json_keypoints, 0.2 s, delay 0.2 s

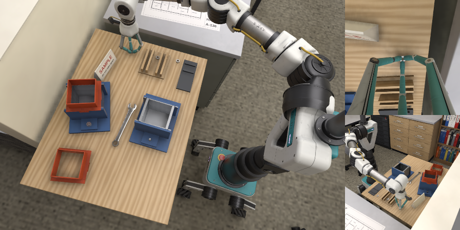R 745 -320 12, 0 0 -100, -50 -87 0, 7, tips 0 -8 200, 9 5 200, -9 5 200. Base. Camera 421 319 987, 2 -37 -93, -95 -31 10
{"arm": {"points": [745.1, -320.2, 132.3, 751.4, -308.3, 12.3, 738.2, -331.4, 12.3], "thumb": [0.0, -8.3, 199.7], "index": [8.5, 5.1, 199.5], "middle": [-9.5, 5.3, 199.7]}, "base": [0.0, 0.0, 0.000]}

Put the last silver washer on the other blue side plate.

{"arm": {"points": [732.9, -310.7, 151.5, 746.0, -304.2, 32.0, 736.4, -321.7, 31.6], "thumb": [0.0, -0.3, 196.7], "index": [-0.5, -0.8, 196.2], "middle": [0.6, 0.3, 196.3]}, "base": [0.0, -0.1, 0.000]}
